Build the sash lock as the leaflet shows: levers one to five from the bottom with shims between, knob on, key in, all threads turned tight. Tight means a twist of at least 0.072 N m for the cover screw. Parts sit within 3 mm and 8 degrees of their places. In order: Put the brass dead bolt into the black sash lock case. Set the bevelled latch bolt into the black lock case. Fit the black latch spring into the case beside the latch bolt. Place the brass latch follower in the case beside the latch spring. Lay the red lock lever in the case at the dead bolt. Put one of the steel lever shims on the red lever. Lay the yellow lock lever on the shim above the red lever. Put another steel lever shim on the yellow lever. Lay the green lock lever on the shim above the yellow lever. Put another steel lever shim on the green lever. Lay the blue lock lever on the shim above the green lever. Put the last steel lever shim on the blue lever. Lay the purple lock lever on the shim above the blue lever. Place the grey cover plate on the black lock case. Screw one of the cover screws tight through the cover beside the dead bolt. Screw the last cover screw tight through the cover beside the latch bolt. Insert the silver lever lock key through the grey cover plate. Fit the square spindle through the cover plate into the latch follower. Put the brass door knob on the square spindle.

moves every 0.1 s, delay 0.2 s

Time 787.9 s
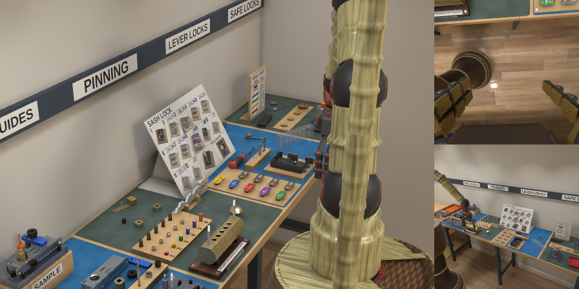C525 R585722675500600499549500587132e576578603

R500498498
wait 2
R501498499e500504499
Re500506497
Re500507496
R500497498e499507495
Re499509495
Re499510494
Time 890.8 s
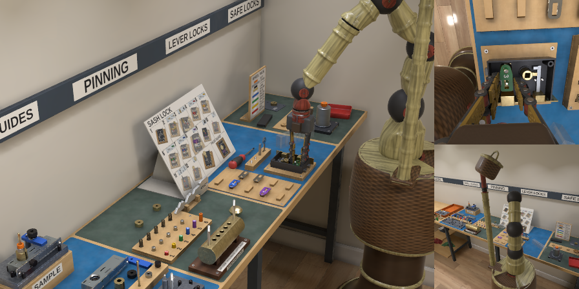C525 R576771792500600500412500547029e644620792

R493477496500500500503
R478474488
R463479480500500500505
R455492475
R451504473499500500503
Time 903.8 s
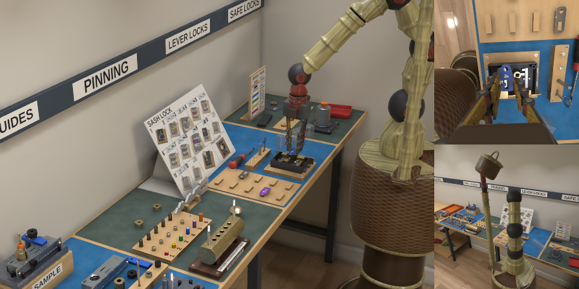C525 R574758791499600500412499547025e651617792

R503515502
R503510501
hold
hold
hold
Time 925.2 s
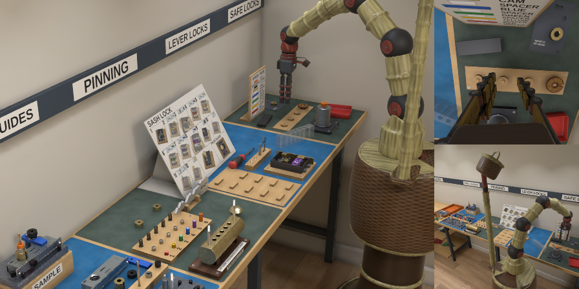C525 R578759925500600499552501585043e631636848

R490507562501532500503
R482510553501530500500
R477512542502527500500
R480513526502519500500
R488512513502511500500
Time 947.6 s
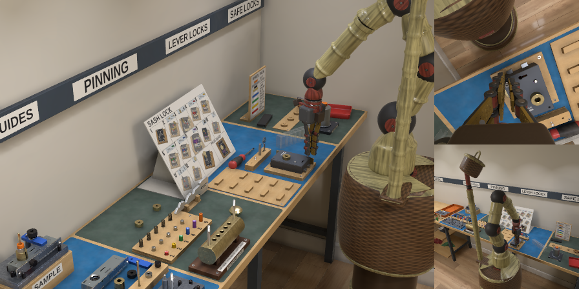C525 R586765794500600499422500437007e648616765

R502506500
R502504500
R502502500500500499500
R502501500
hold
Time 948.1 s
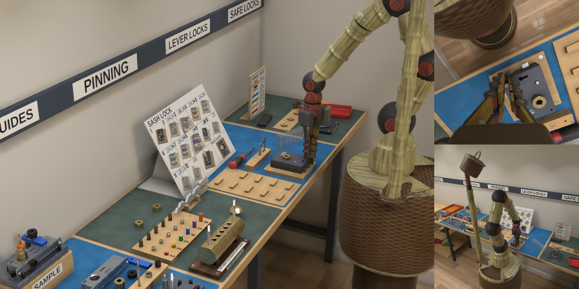C525 R586767794500600500422500437007e646617766

R502501500499504500500
R501500500499525500500
R499498500500547500500
R498498500500560499500
R498498501499562500500
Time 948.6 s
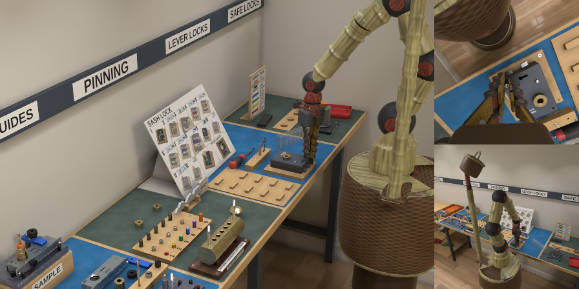C525 R586767794500600500410500456007e646617766

R498498501499562500500
R498498502500563500500
R499498503500563499500
R499498503500562499500
R500498504500562500500
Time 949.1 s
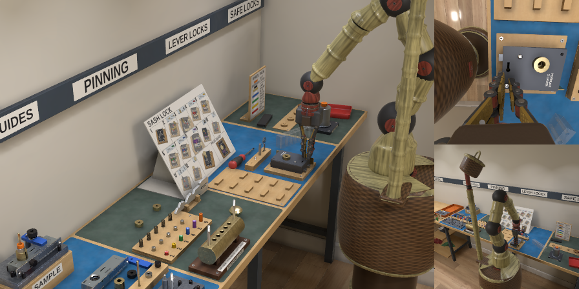C525 R584767795500600499427501568007e644617767

R501498504500563500500
R501498504500563500500
R502498504500562499500
R503498504500562499500
R503498504500563499500
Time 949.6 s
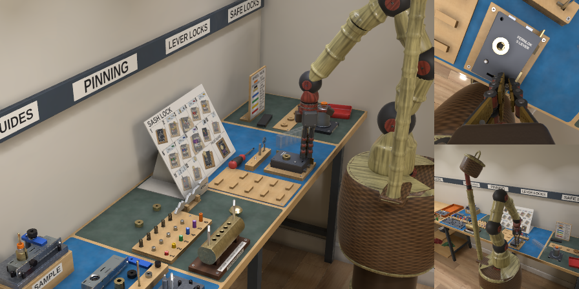C525 R584767796500600500517500599007e644617767

R504498503500563500500
R505498503500562500500
R505498502500562500500
R505498501500562499500
R505498500500563499500
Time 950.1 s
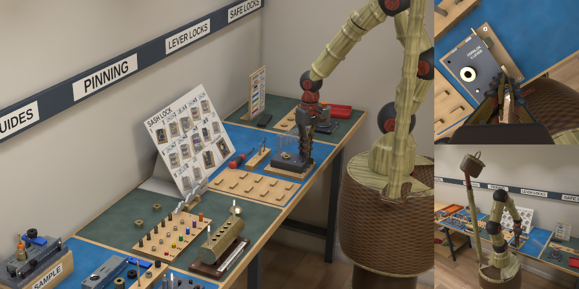C525 R585767797500600499595500530007e644617767

R505498500500563500500
R505498499500562500500
R504498498499562499500
R503498498499562499500
R503498498500559500500
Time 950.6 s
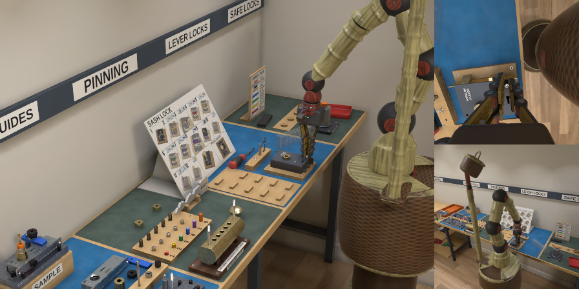C525 R586767797500600500562500421007e645616767

R502498499500538500500
R502498500500516500500
hold
hold
R502498501500499500510
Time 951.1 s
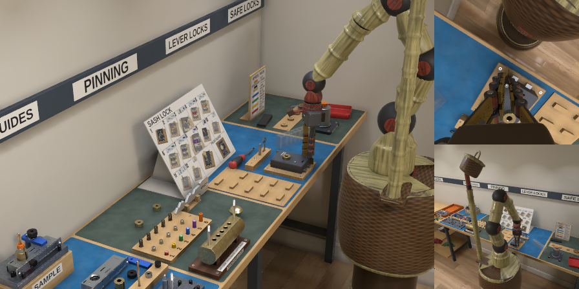C525 R587767796500600500509500400007e646616766

hold
hold
hold
hold
hold
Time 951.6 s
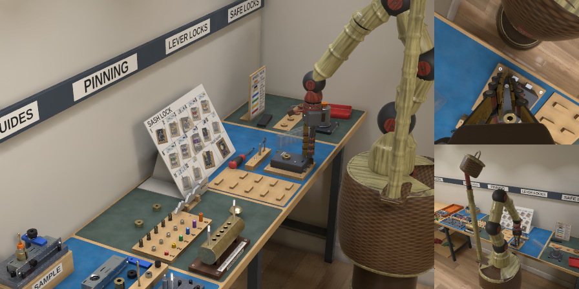C525 R587767796500600500510500400018e646616766

R500499500500496500500
R500499501500476500500
R500499503500453500500
R500499503500440500500
R499499503500438501500
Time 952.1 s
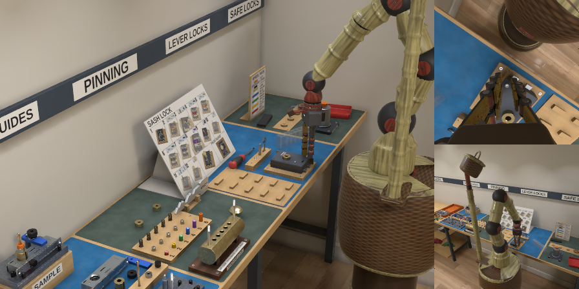C525 R587767796500600500541499409017e645616767

R498498502500438501500
R498498502500437500500
R498498501500437500500
R498499501500438500500
R498499500500438501500
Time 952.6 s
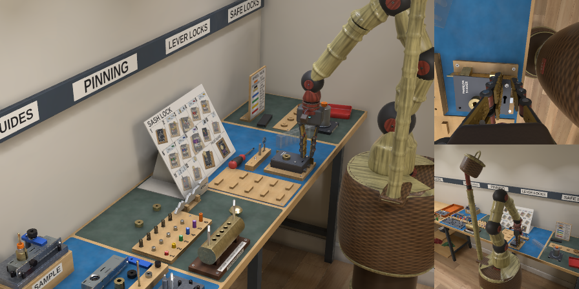C525 R585767797501600500600499496017e644616767

R499499499500437501500
R499499497500437501500
R499499497500438500500
R500499497500438500500
R500498498500438500500
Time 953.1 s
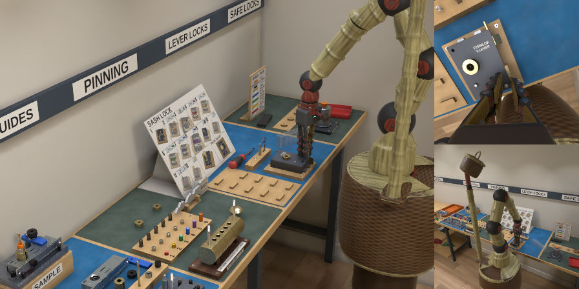C525 R584767797500600500558500581017e643617767

R502498497500438501500
R502498497500438501500
R503499497500437501500
R503499498500437500500
R504499498500437500500
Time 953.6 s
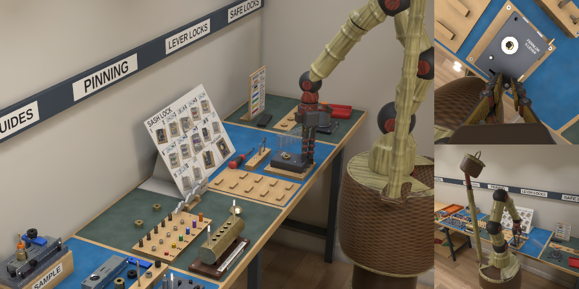C525 R584767795500600499445501583017e644617767

R504499499500438501500
R504498499500438501500
R505498500500438501500
R504498501500437501500
R504499502500441500500
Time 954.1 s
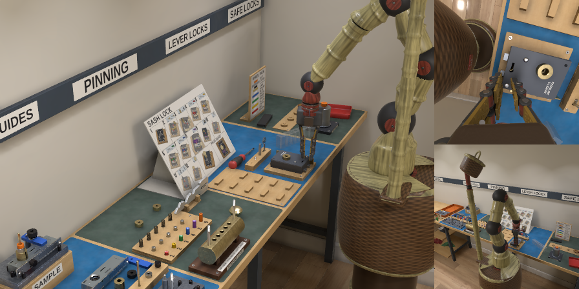C525 R585767794500600499401500488017e645616766

R503499502501462500500
R502499501500485500500
hold
hold
R501500500501500501500
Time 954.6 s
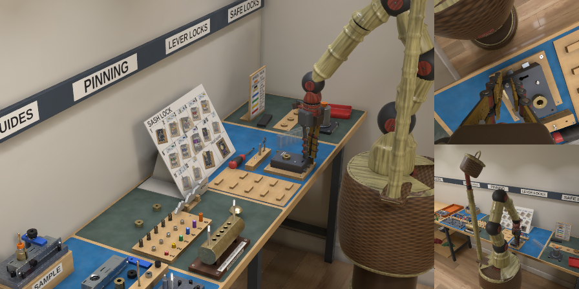C525 R586767795501600499422500437017e645616766

R501501500501500501483
hold
hold
hold
hold
